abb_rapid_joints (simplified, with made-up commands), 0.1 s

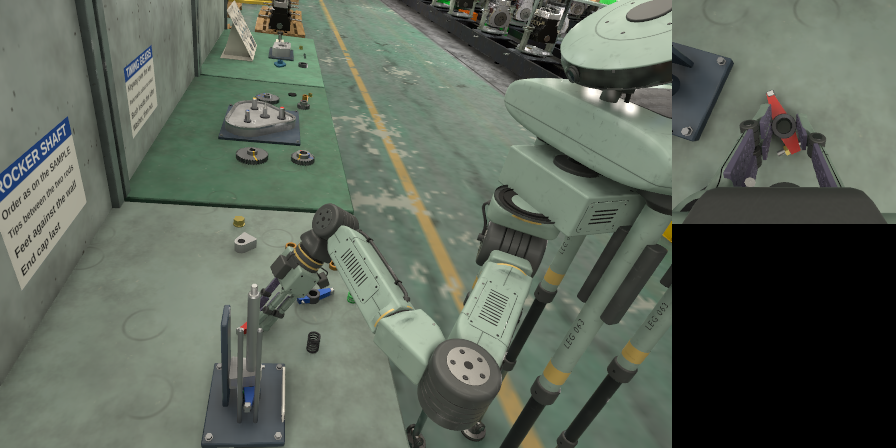R joints -48 86 87 133 -54 -94 -86, 701 -100 30, 57 5 -82, 8 -100 0, 31. Torso joints 606. Base. Camera 833 528 689, -33 -77 -55, -94 31 13
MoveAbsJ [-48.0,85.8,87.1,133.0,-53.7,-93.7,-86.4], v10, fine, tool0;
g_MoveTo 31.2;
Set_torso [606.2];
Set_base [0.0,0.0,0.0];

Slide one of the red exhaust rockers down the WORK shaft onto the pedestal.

MoveAbsJ [-47.9,86.0,86.5,133.0,-54.3,-94.0,-86.3], v30, fine, tool0;
g_MoveTo 0.0;
